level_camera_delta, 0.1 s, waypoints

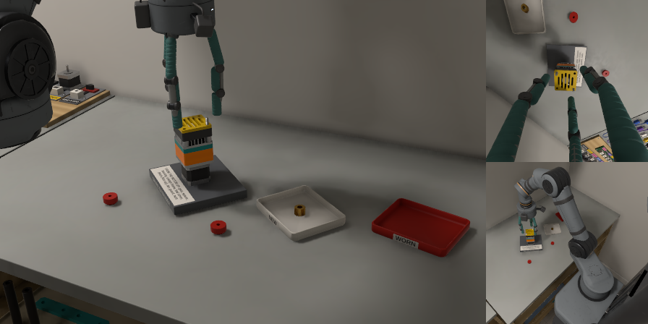R -100 385 945, 0 100 -1, -37 -1 -93, 74. Base. Camera 535, -1 46 89, 100 3 0

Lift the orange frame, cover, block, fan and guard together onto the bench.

R500531499500499500500 B500500500
